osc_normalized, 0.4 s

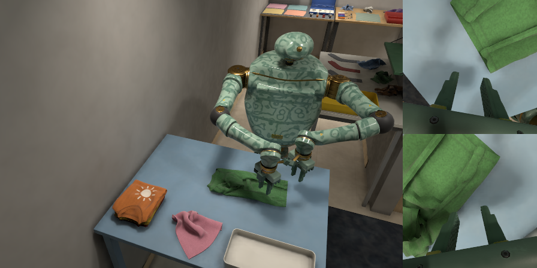R 542 -31 103, -1 0 -100, 66 75 -1, 35. L 422 107 96, 0 0 -100, -71 -70 0, 36. Base. Camera 1469 -56 1072, -77 -21 -60, -26 97 -2

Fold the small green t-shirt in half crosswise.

[-0.029, 0.146, -0.023, 0.006, 0.004, 0.349, 0.36, -0.069, -0.086, -0.008, 0.002, -0.004, 0.366, 0.35, 0.000, 0.000, 0.000]
